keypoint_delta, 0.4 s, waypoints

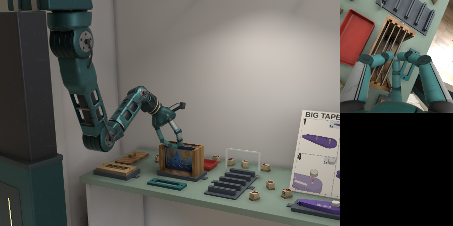R 19 510 1708, 48 84 -26, -49 1 -87, 8, tips 0 -14 151, 10 5 150, -10 6 150. Camera 642, -1 22 98, 100 2 0

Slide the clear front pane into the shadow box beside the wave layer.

R501499500505499509494499491t500497501i505504502m494503502
